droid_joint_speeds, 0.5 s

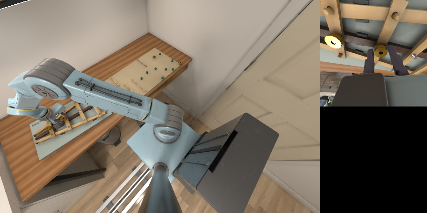R joints -34 55 11 73 -27 62 10, 549 402 936, 0 1 -100, 34 -94 0, 31. Torso joints 580. Base. Camera -17 140 1546, 30 -32 -90, -72 -69 0

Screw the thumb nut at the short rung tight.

[0.29, 0.00, 0.49, 0.16, -0.51, 0.01, -1.83, 0.56, 0.000, 0.000, 0.000, 0.000]
